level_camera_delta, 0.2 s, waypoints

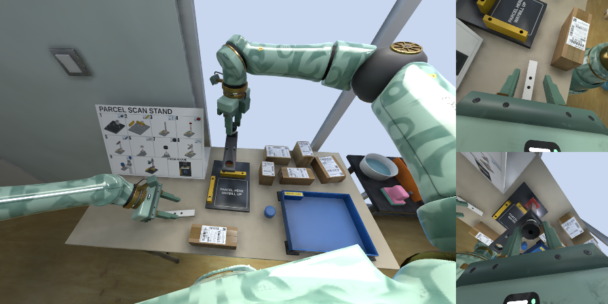R 18 339 402, 0 100 -1, 55 1 84, 43. L -183 525 194, 64 77 5, 7 0 -100, 49. Base. Head -12 49. Camera 592, 0 76 65, 100 0 0

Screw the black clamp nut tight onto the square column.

R500499501500444500500 L500500500 B500500500
